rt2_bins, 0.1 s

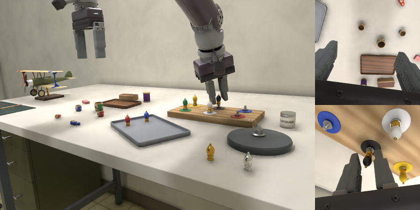R 710 -58 52, 38 8 -92, -75 61 -26, 24. L 485 234 189, 0 0 -100, 0 100 0, 94. Camera 103 -427 188, 68 70 -21, 71 -71 -4

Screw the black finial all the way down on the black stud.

0 128 128 128 110 126 170 189 128 128 128 128 128 128 0
